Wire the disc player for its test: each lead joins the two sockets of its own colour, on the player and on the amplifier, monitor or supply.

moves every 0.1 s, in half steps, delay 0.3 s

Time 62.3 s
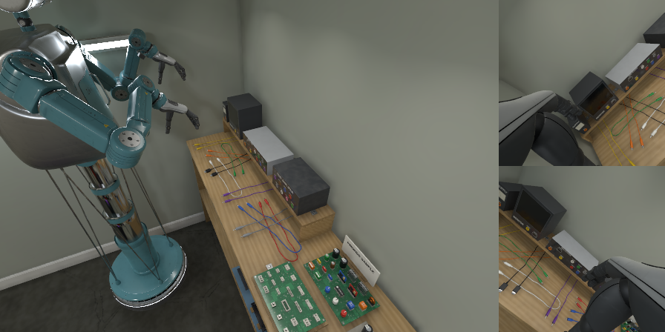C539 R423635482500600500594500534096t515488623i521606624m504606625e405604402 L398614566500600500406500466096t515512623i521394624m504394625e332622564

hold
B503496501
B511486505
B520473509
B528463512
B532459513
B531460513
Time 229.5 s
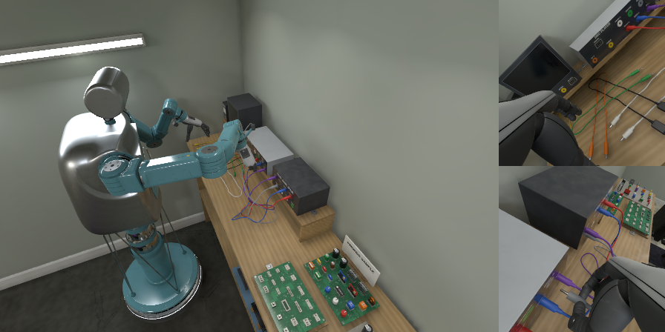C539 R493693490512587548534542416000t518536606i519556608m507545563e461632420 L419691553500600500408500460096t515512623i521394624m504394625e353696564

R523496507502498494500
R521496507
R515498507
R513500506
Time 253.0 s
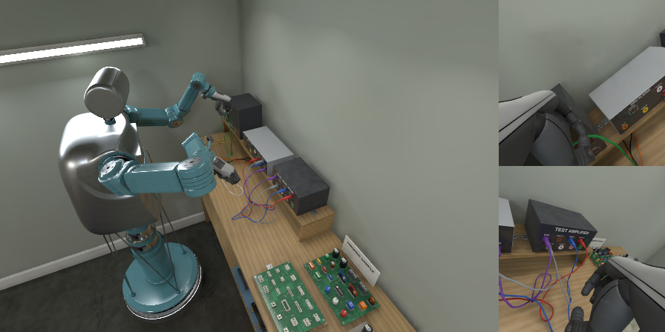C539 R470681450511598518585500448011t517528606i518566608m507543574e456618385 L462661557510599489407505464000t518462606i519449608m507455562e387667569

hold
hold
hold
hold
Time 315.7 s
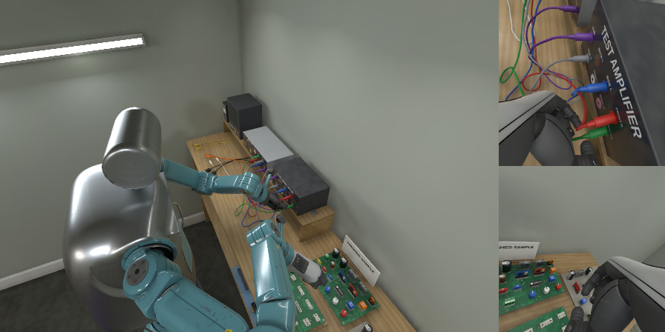C539 R530682344511598518585500447011t517528606i518566608m507543574e499622277 L524699425582552476527427437012t518472606i518434608m506456577e441689456

L415440504500544500500e472492554
L416432519501550503500e473480565
L419428541509558505500e473458584
L422428559519566506500e467424615
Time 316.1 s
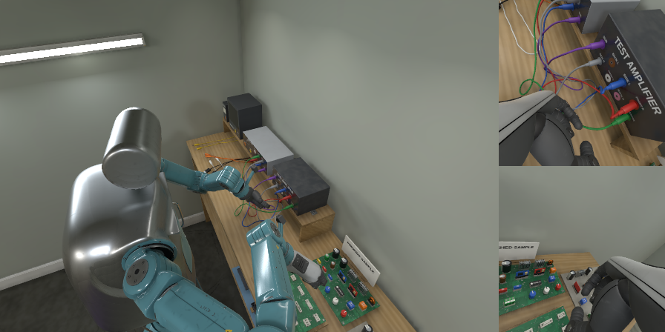C539 R530682344511598518585500447011t517528606i518566608m507543574e499622277 L507692422575552459512428432011t517472606i518434608m506457575e434692461

L426436579527572507500e443386643
L432448593531576508500e409364643
L437458603536576505500e387376613
L440468607540576500500
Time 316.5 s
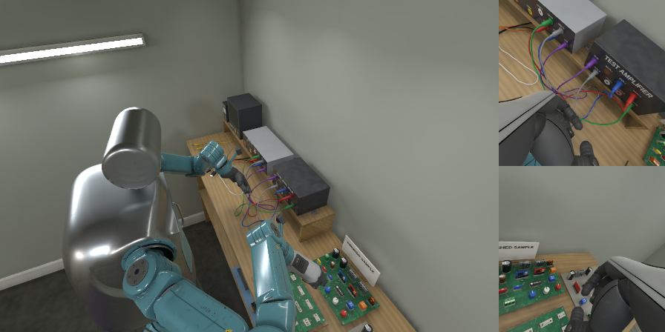C539 R530682344511598518585500447011t517528606i518566608m507543574e499622277 L489678430550559437484435426011t517472606i518435608m506457574e428684479

L447478605544574495500
L453488600545572492500
L456494595544566487500
L459498588542562482500
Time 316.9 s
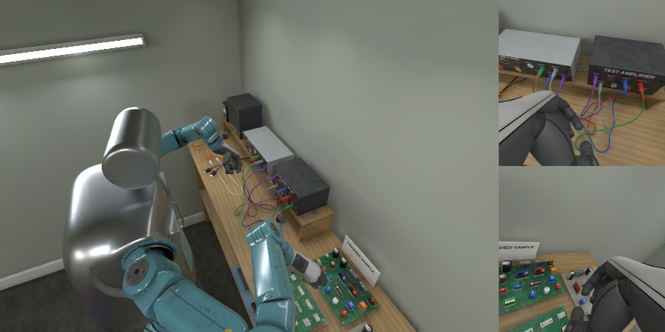C539 R530681344511598518585500447011t517528606i518566608m507543574e499622277 L475671451514578439445455430011t517472606i518435608m506457574e408660502

L464502579538556481500
L469504570534550480500
L475504557527542481500
L481502544520532483500
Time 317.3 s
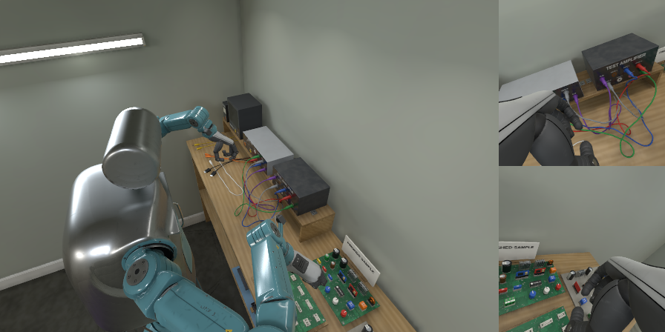C539 R530682344511598518585500447011t517528606i518566608m507543574e499622277 L465670471500593462414481453011t517472606i518435608m506457574e384648506

L491500527512518489500
hold
hold
hold
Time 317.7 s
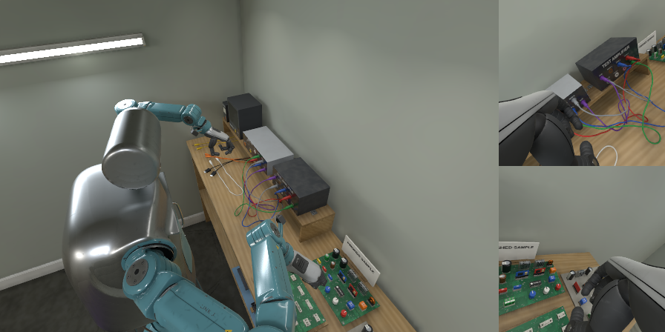C539 R530681344511598518585500447011t517528606i518566608m507543574e499622277 L461672483503598479403498476011t517472606i518435608m506457574e365625502

hold
B499503498
B498512493
B496524486
B494537479
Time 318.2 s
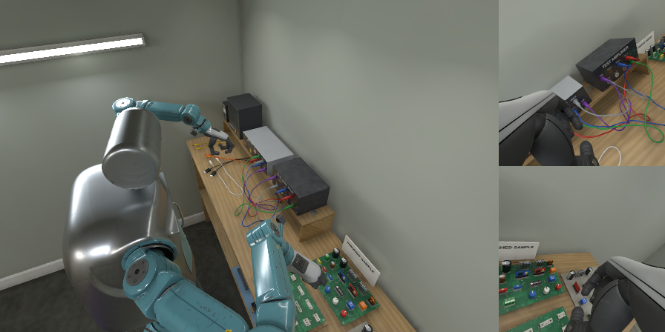C539 R530682344511598518585500447011t517528606i518566608m507543574e499622277 L461671484504598480403499478011t517472606i518435608m506457574e363623501

B492547472
B491555467
B491560465
B491562463
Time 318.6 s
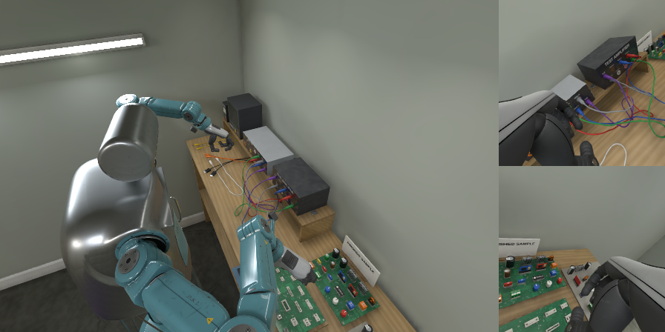C539 R523682347512598517582500443011t517528606i518566608m507543574e490622281 L460671491503598480402499482011t517472606i518435608m506457574e363623510

B491561463
B491558465
B492553469
B493545473
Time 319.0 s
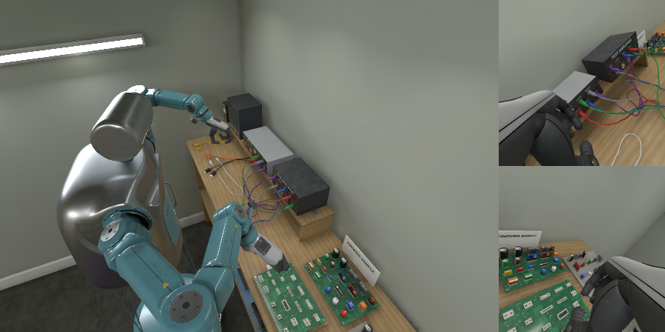C539 R506681357514598516575500434011t517528606i518566608m507543574e467622294 L459671507501598479400499493011t517472606i518435608m506457574e365623535

B494535479
B496523486
B498510494
hold
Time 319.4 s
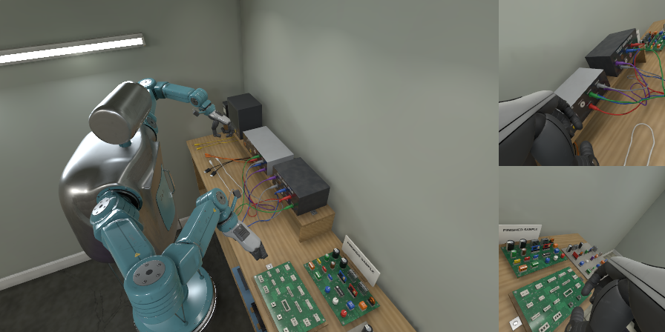C539 R493681367515598514569500428011t517528606i518566608m507543574e448622309 L460672520499598479400499502011t517472606i518435608m506457574e369623559

hold
hold
hold
hold
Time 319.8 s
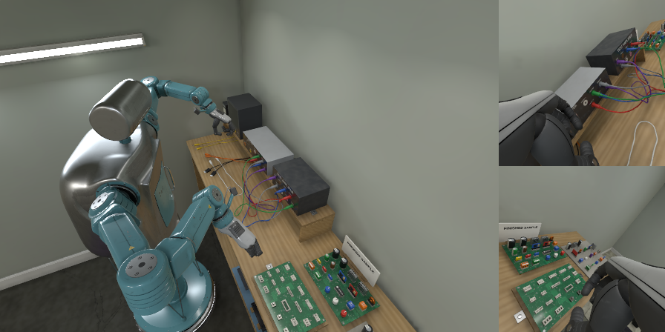C539 R491682369515598514568500426011t517528606i518566608m507543574e443622313 L460671522499598479400499504011t517472606i518435608m506457574e371623565

hold
L499502502500502500500t501499500i500501500
L498506508500508500500t500498499i500502499
L492514518500526500500t501492497i501507497m500500497
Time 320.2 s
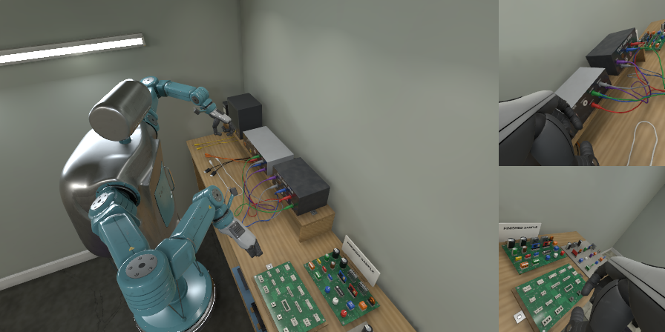C539 R491681369515598514568500427011t517528606i518566608m507543574e443622313 L460671522499598480400500504011t517472606i518435608m506457574e371623564

L488524532500542500500t500499500i500502500m501500500
L481540551500554500500t501494498i501506498m500500498
L474554565500564500500t500502502i499497502m500500502
L466568579500572500500
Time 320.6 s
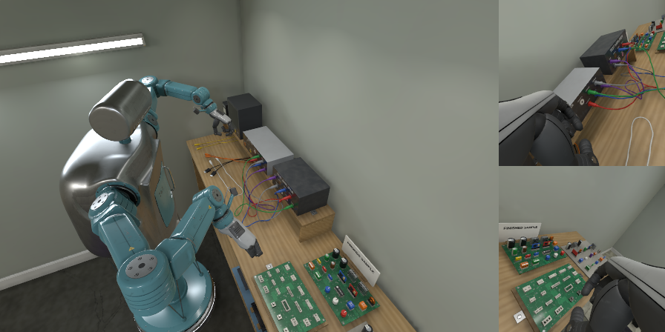C539 R491681369515598514568500427011t517528606i518566608m507543574e443622313 L459673525496598480401499516005t518468605i518438606m506457573e370622564

L458580591501576498500
L451594598501580498500
L444604602502584501500
L440610594502586501500
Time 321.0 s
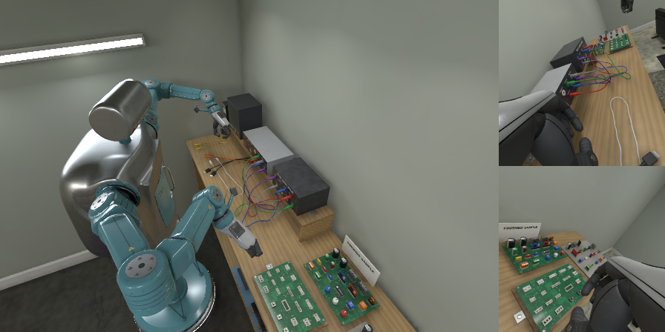C539 R491681369515598514568500427011t517528606i518566608m507543574e443622313 L453686539487598483419499558006t518468606i518437608m506457574e370626565

L440608579502584501500
L447596559502578501500
L453582539502570501500e544550489
L462566521504556501500
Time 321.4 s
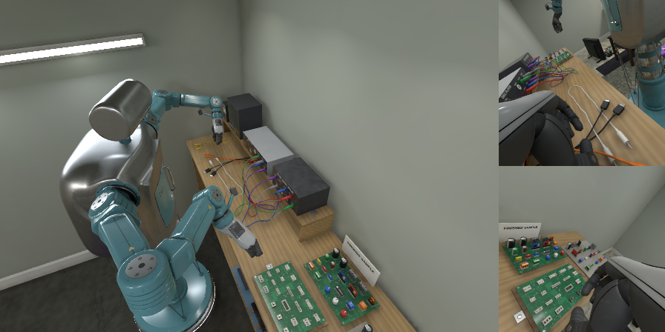C539 R491681369515598514568500427011t517528606i518566608m507543574e443622313 L441707560481598492465501594007t518469606i518436608m506457575e380640566

L470548507504540501500
L481530500502522501500
L494512500502510501500
hold
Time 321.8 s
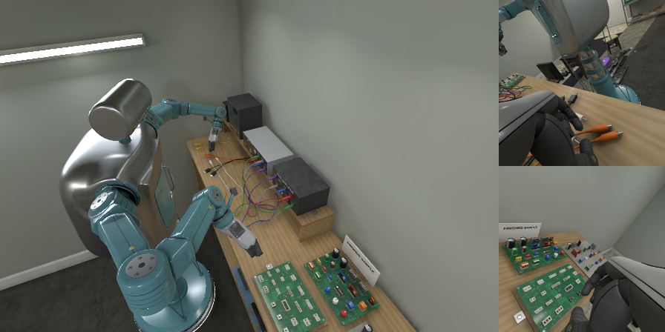C539 R491681369515598514568500427011t517528606i518566608m507543574e443622313 L432723567480598501509501600007t518469606i518436608m506457575e388651564

L501500498
hold
hold
L508516496500534500500
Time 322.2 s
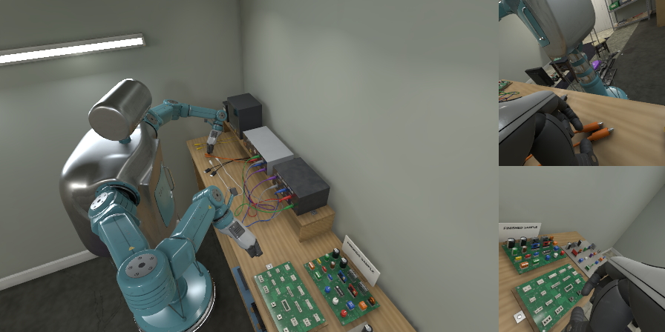C539 R491682369515598514568500427011t517528606i518566608m507543574e443622313 L431725567480598504516500599007t518469606i518436608m506457575e389653564

L513532492500564500500
L515534494500552500500
L504524501500522500500
L494514511
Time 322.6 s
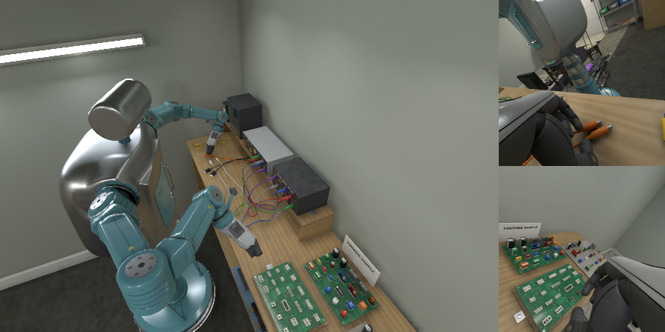C539 R490681369515598514568500427011t517528606i518566608m507543574e443622313 L431728567481598506531500595007t518469606i518436608m506457575e390654563

L489508515
L486506523
L483506532
L481506538i500501500
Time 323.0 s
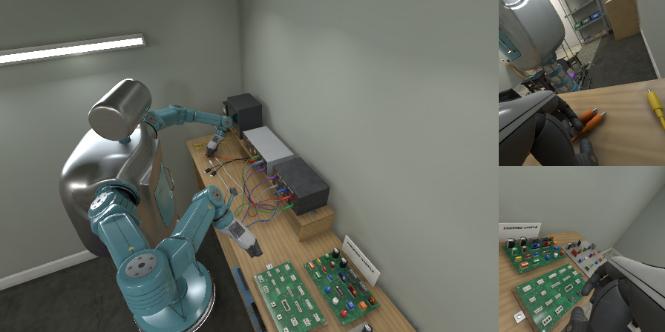C539 R490681369515598514568500427011t517528606i518566608m507543574e443622313 L432732568482598509546500589007t518469606i518436608m506457575e396659561

L482504534
L492496518
L500484500502500501500
L507472479
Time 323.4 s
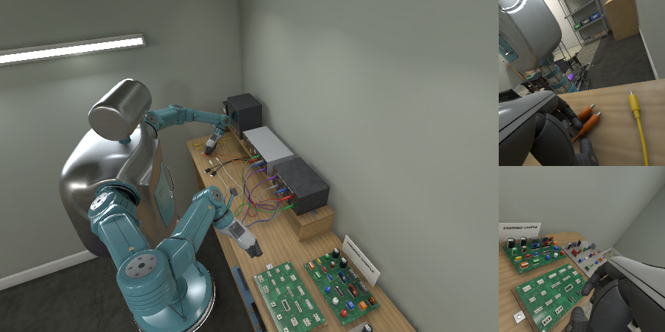C539 R491682369515598514568500427011t517528606i518566608m507543574e443622313 L429732574482598509546501589008t518469606i518436608m506457575e395659561

L511470466
L510476455
L509484454
L504492470
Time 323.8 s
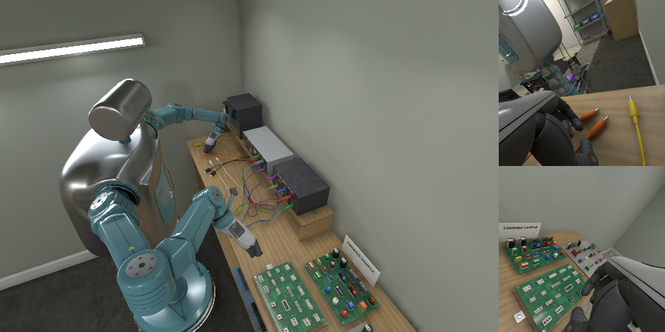C539 R491681369515598514568500427011t517528606i518566608m507543574e443622313 L429728573482598510546500589008t518469606i518436608m506457574e394657562

L502496488
hold
hold
hold
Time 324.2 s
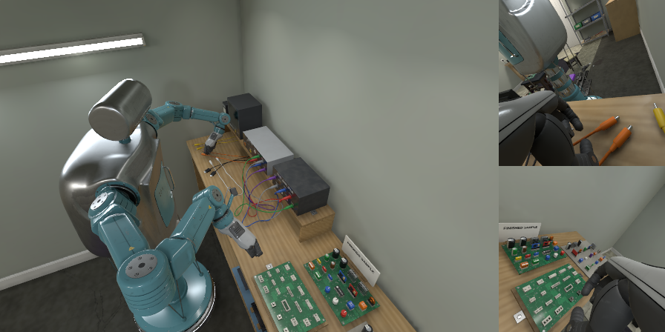C539 R491681369515598514568500427011t517528606i518566608m507543574e443622313 L430725565482598510546500589008t518469606i518436608m506457574e391655563

L482506503503518499500
L465512505506536496500
L454516504506542496500
L457520503503538497500
L472526501503524499500
